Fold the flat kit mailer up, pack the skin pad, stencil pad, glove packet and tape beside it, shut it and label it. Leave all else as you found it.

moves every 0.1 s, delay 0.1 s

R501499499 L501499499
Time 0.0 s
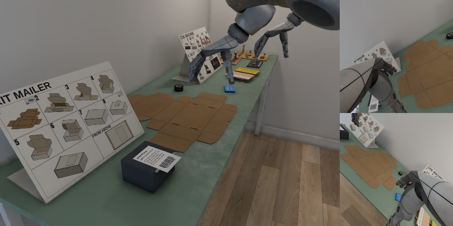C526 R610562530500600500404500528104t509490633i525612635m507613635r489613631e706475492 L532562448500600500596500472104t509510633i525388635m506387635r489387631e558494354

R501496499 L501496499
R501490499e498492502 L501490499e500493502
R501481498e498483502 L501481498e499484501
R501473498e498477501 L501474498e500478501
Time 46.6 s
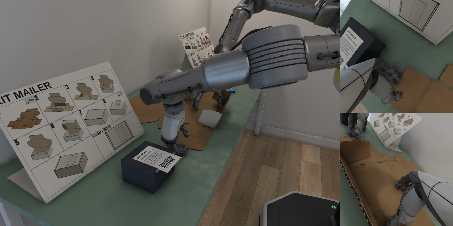C526 R539617510499600500400499492089t510497633i525601636m506604634r489604631e595506567 L508614437549574547548432556027t515471635i525426636m506430635r489427632e545524365

L500496499t500500499i500503499
L499498496500500501500m500499500
L500503497495500504500i500504499m500501500
L502505501491500507500i500501500
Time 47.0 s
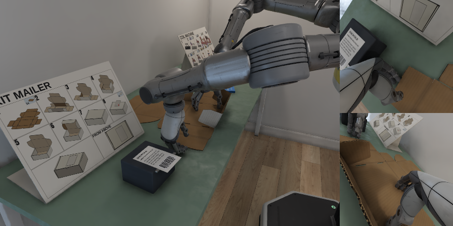C526 R539617510499600500400499492089t510497633i525601636m506604634r489604631e595506567 L507614436548574547548433557027t515471634i525428635m506426636r489427632e545524365

L503504507493500506500i500499500
L504502509497500503500
L503501507m500499500
hold
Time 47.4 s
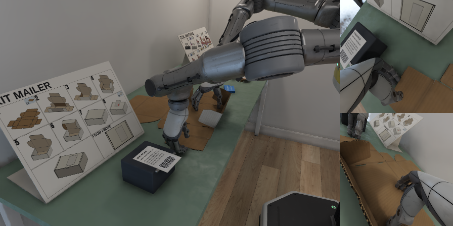C526 R539617510499600500400499492089t510497633i525601636m506604634r489604631e595506567 L508615438543581540553442562027t515471634i525427635m506428635r489427632e544521368

L501497503
L502493503i500501501
L502487504
L501482504i500504500
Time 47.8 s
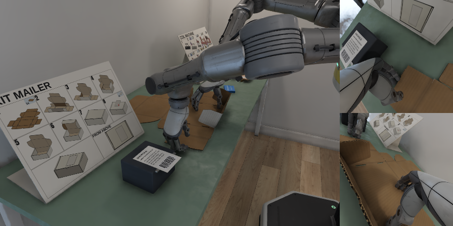C526 R539617510499600500400499492089t510497633i525601636m506604634r489604631e595506567 L508613438543581540552442562029t515471634i525424636m506428635r489427632e544521368

L501479505i500506499
L502478506
L503476508i501506498
L504472511501500499500i500507498
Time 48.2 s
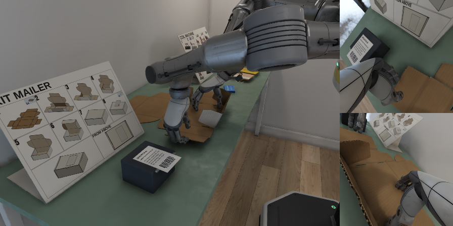C526 R539617510499600500400499492089t510497633i525601636m506604634r489604631e595506567 L509605439543581540552442562028t515471634i525425636m506428635r489427632e545517367

L505471513503497498500e501486502
L506472516504494498500
L507474518504492498500
L507476520504491498500
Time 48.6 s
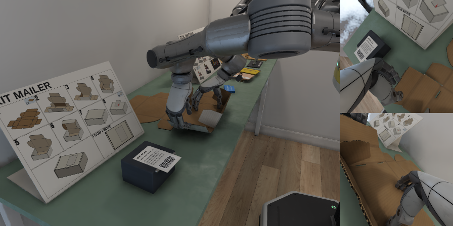C526 R539617510499600500400499492089t510497633i525601636m506604634r489604631e595506567 L511594444541579546548439563026t515471634i525429635m506428635r489427632e545511367

L509479523505490498500
L510483525504490499500i500502500
L511489525501490501500i500500501
L513496523496491503500i500499501
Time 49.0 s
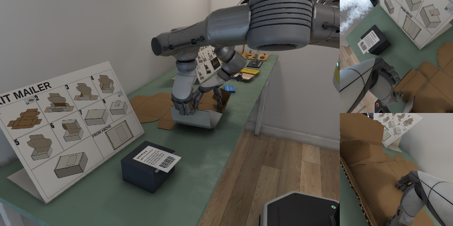C526 R539617510499600500400499492089t510497633i525601636m506604634r489604631e595506567 L514585453535576555538435566025t515471634i525432635m506428635r489427632e546508368

L514501519491492505500i500498501
L515504516487492506500i500498500
L514505515485492507500i500498500
L514506515485493508500i500499500
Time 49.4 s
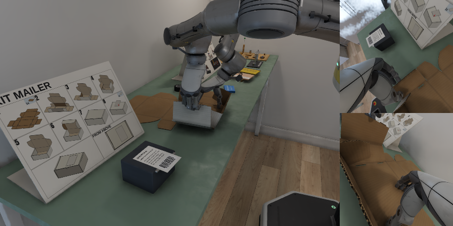C526 R539617510499600500400499492089t510497633i525601636m506604634r489604631e595506567 L519586460523585548534447578027t515471634i525429635m506428635r489427632e543503377

L513507518484495508500
L513508521483497507500e496492557
L513508525483499507500
L514507527485500506500
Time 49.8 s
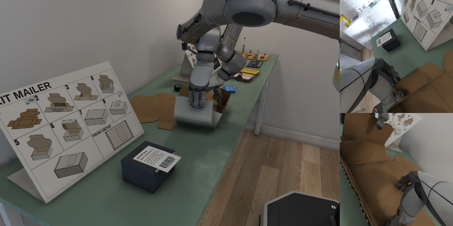C526 R539617510499600500400499492089t510497633i525601636m506604634r489604631e595506567 L523589466511595529533469589027t515471634i525428636m506427635r489427632e541499396

L516507530489500504500m500501500
L517506531
L512504522
L505501509500500500500
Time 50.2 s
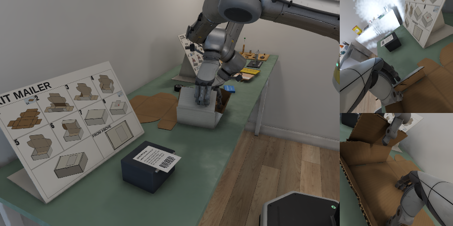C526 R539617510499600500400499492089t510497633i525601636m506604634r489604631e595506567 L529592477506599516534483592027t515471634i525428636m506427635r489427632e542500416

hold
hold
L500501500
hold
L500501500
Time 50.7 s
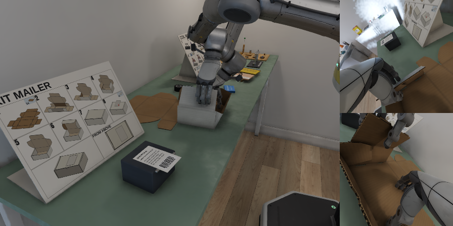C526 R539617510499600500400499492089t510498633i525602636m506604634r489604631e595506567 L530592478506599516534483592027t515471634i525428636m506428635r489427632e542500419

L500502499
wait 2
Li500500499
hold
L494495491504500499500m501501500
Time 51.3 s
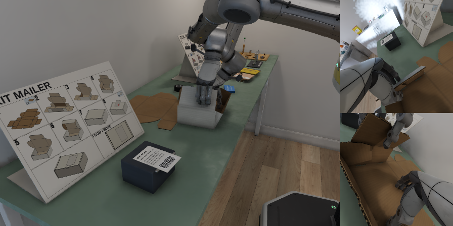C526 R539617510499600500400499492089t510498633i525602636m506604634r489604631e595506567 L530592478506599516534483592027t515471634i525428635m506428635r489427632e542501418

L484487474510500496500i500500501
L476484458519500493500
L475487452526500489500
L476488452528500489500m499500500
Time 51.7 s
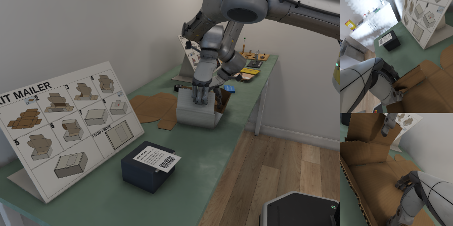C526 R539617511499600500400499492089t510498633i525602636m506604634r489604631e595506567 L525588470511595529533469589027t515471634i525428636m507428636r489427632e541499401

L477484455526501490500
L470484468519504493500
L456490489511508496500e500513491
L443498509504512498500e488515525
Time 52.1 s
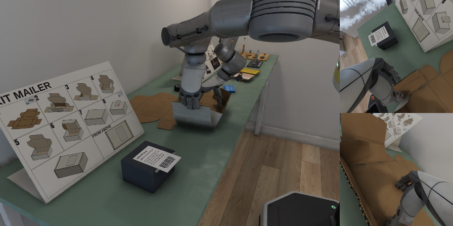C526 R539617510499600500400499492089t510498633i525602636m506604634r489604631e595506567 L515581453523577559528436572027t515471634i525428636m506428636r489427632e547504367

R503512501500500498500 L438503520501513499500e482520545
L444513523500514500500e481525555
L457527524498514501500e484530558
L476544523497513501500
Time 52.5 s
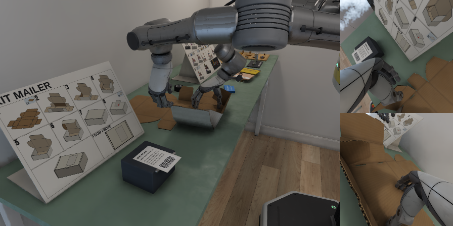C526 R539617510499600500400499492089t510497633i525601636m506604634r489604631e595506567 L492582458537574557539433563027t515471634i525428636m506428636r489427632e541512382

L495555521496512500500
L506559515497509499500
L507553509501504498500
L504539504502501498500
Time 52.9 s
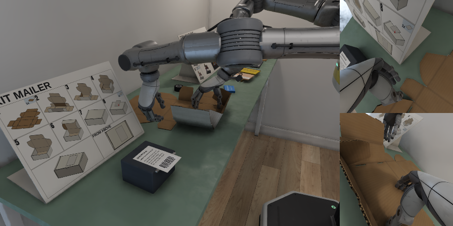C526 R539617510499600500400499492090t510497633i525601636m506604634r489604631e595506567 L487602465547575546548434558027t515471634i525428636m506428636r489427632e538526398

L502520502502500499500
hold
hold
hold
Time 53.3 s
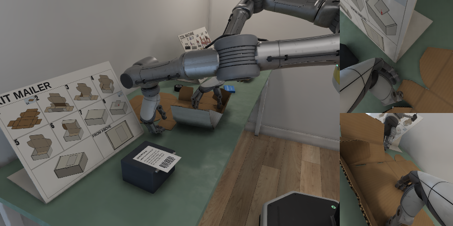C526 R539617510499600500400499492090t510497633i525601636m506604634r489604631e595506567 L488612466549573548547432556027t515471634i525428636m506428636r489427632e538533400

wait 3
L500499501
hold
hold
L501500500
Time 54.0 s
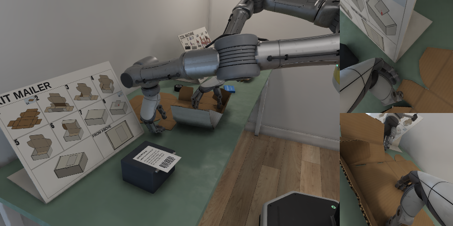C526 R539617510499600500400499492090t510497633i525601636m506604634r489604631e595506567 L488612467549573548547432556027t515471634i525428636m506428636r489427632e538533400

L501501500
L501506500
L502511502
L504509506499501500500
L505504509
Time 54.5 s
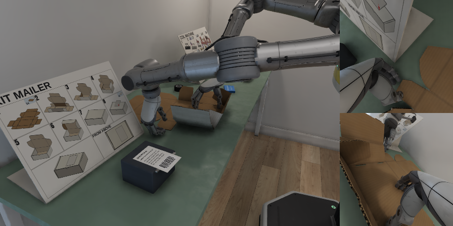C526 R539617510499600500400499492090t510497633i525601636m506604634r489604631e595506567 L488614467549573548547432556026t515471634i525428636m506431635r489427632e538534401

L504502508m500496501
hold
L502499503501500499500m501495501
L501496503m501495501
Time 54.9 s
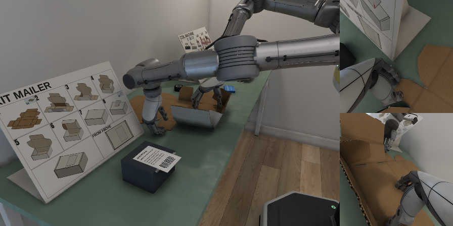C526 R539617510499600500400499492090t510497633i525601636m506604634r489604631e595506567 L489614468549574546548433557026t515471634i525427636m506431635r489427632e538534403

L500496499i500502499m501495501
L499498495500500501500
L500503496495500504500i500503499m500501500
L502506501491500508500m499502500
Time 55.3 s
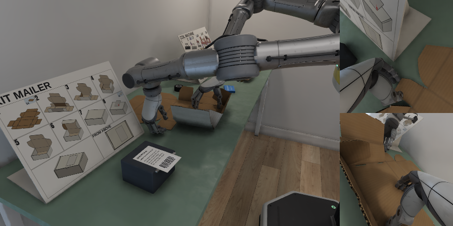C526 R539617510499600500400499492090t510497633i525601636m506604634r489604631e595506567 L489614467549574546548433557028t515471634i525428635m507425636r489427632e538534401

L504505507493500506500i500500501m499502500
L504502509i500499500
L503502506
L502501503
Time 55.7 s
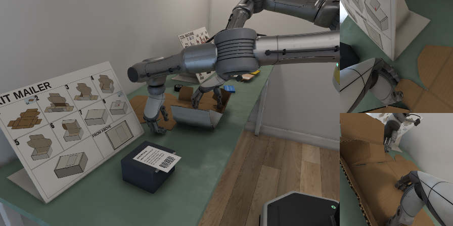C526 R539617510499600500400499492090t510497633i525602636m506604634r489604631e595506567 L489615469543581540552442562027t515471634i524428635m506429635r489427632e538531404

L502498502
L502493503m501499500
L502487504
L502482506i500503500
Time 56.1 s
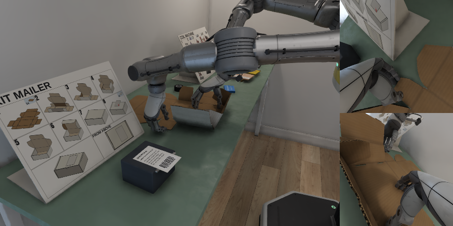C526 R539617510499600500400499492090t510497633i525601636m506604634r489604631e595506567 L490613470543581540552441562029t515471634i525425635m507428635r489427632e538530404

L503477509502497499500i501505500
L504475512505494498500
L506478515507489497500i500508499
L507483518507486497500i500507499
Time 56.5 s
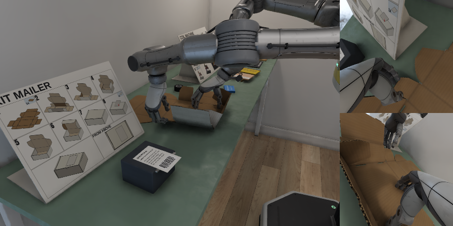C526 R539617510499600500400499492090t510497633i525601636m506604634r489604631e595506567 L491604473542579546547438563028t515471634i525426636m507428635r489427632e538526403

L509488521507484498500i500505499
L510491524506484499500
Re496509497 L511494527505485500500i500499500e500496507
L512497529504486500500i500497501
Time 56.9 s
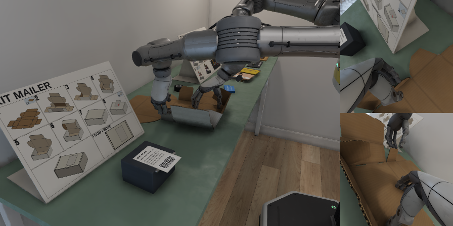C526 R539617510499600500400499492090t510497633i525602636m506604634r489604631e595506567 L493599480532574559534433566024t515471634i525433634m507428635r489427632e538523401

L512502530502491500500i500496501
L511507529
L511513528i500497500m499500500
L510518525
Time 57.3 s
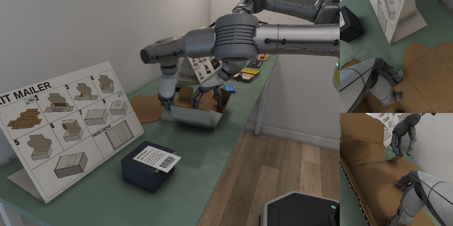C526 R539617510499600500400499492090t510497633i525602636m506604634r489604631e595506567 L498600494524572565525431568027t515471634i525429635m507427635r489427632e538523407

L508523520i500499500
L506525516
L504517509
L502507503
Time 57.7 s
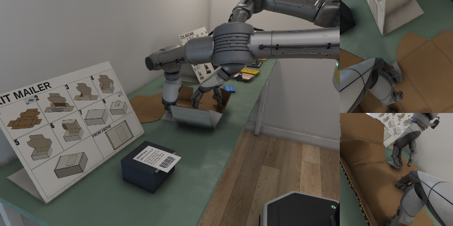C526 R539617510499600500400499492090t510497633i525602636m506604634r489604631e595506567 L501610502524572565525431568027t515471634i525428635m506428635r489427632e538529415

hold
hold
hold
hold
L495486489
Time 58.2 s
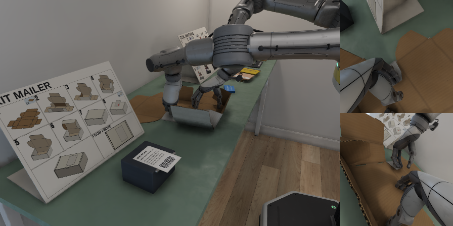C526 R539617510499600500400499492090t510497633i525602636m506604634r489604631e595506567 L501610502524572565525431568027t515471634i525428635m506428635r489427632e539530416

L491472477
L487471467499500500500
L487482465496500501500
L488492472487501503500
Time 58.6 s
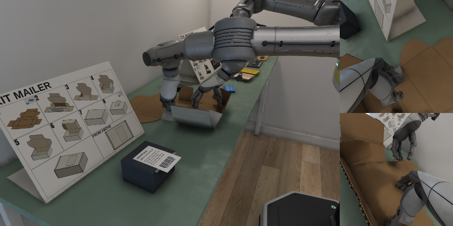C526 R539617510499600500400499492090t510497633i525602636m506604634r489604631e595506567 L498602494524573564525431568027t515471634i525428635m506428635r489427632e538524409

L491500482478502505500
L493510493473505501500
L494517501474506496500
L496518505478506494500
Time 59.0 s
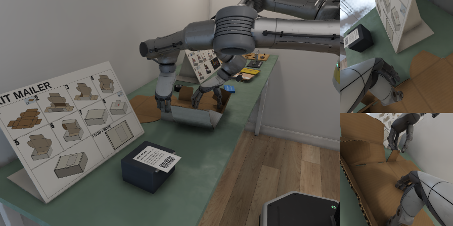C526 R539617510499600500400499492090t510498633i525602636m506604634r489604631e595506567 L494602484523587544530451582027t515471634i525428635m506428635r489427632e539520416

L498515504483505495500
L498513503486504496500
L499512503488503497500t500499500i500502500m500502500r500503500
L502508503492502499500t501496500i500505500m500505500r500506500
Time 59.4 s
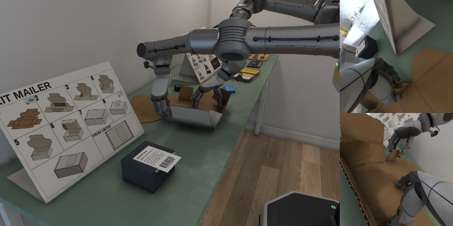C526 R539617510499600500400499492090t510497633i525602636m506604634r489604631e595506567 L492608484533593519533470590027t515471634i525428635m506428635r489427632e545531440

hold
Lt501497500i500505500m500505500r500506500
R503512500 Lt500497500i500505500m500505500r500506500
L502500499i500505500m500505500r500506500
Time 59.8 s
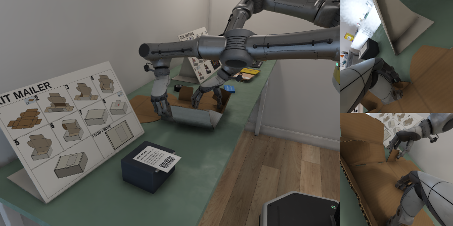C526 R539617510499600500400499492090t510497633i525602636m506604634r489604631e595506567 L492610485534593512534476591018t516467634i525433635m506433635r489434632e551539450

Lt500497501i500505500m500505500r500506500
Lt500497501i500505500m500505500r500506500
Lt501496500i500505500m500505500r500505500
Lt501494500i500506500m500505500
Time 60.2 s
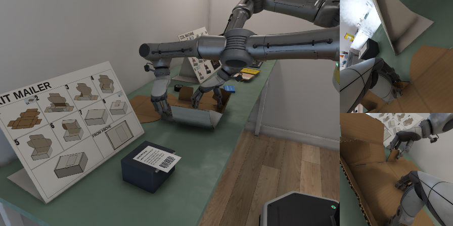C526 R539617510499600500400499492090t510497633i525602636m506604634r489604631e595506567 L492610485534593512534476591008t516464635i525439636m506440635r489442632e551538450

Lt501494500
Lt501497500i500502500
Lt501492497i499505498m500502499r500504500
Lt502485494i498509496m500504497
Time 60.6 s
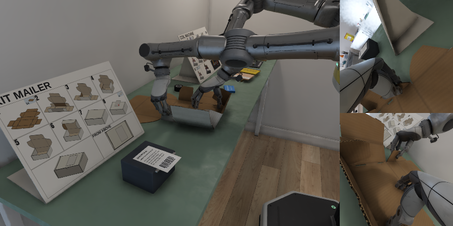C526 R539617510499600500400499492090t510497633i525602636m506604634r489604631e595506567 L492610485534593512534476591001t517461635i525443636m506444636r489444632e551538450

Lt502480491i497512494m500506496
Lt502480492m500505497r500505498
Lt502480493m500505498
Lt502480493i498512496
Lt502480493
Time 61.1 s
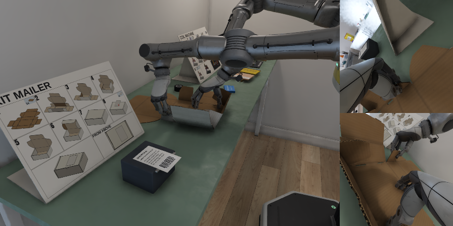C526 R539617510499600500400499492090t510497633i525602636m506604634r489604631e595506567 L492610485534593512534476591000t517459634i525444635m507445635r489447632e551538450

Lt502480492
Lt502479492
L501499499500500503500t502479492
L505496498501500507500t502479492
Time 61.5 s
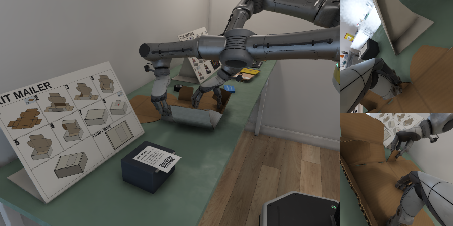C526 R539617510499600500400499492090t510497633i525602636m506604634r489604631e595506567 L492610485534593511534477591000t517460634i526445636m507445635r489447632e551538450

L508494496502499510500t502479492
L510492496502499511500t502480492
L510493496502499512500t502480492i496511495
L513492495505499516500t502480492
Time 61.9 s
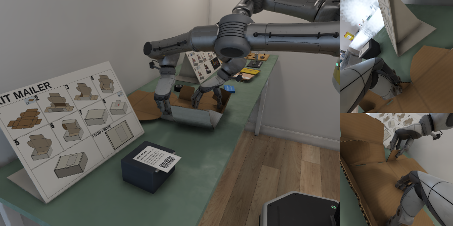C526 R539617510499600500400499492090t510497633i525602636m506604634r489604631e595506567 L494609484521597513536480591000t517460634i526445636m507445635r489447632e544526438

L517491492508498521500t502480492r500505497e493460470
L521491491511499524500t502480492
L523493490512499524500t502480492
L523496490512499524500t502480492
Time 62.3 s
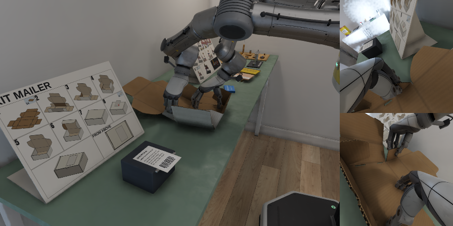C526 R539617510499600500400499491090t510497633i526601636m507604634r489604631e595506567 L498606482492597523541482590000t517459634i525445636m507445635r488447632e541510426

L522498491511499522500t502480492
L516499494508499514500t502480492
L508500498t502480492
Lt502480492
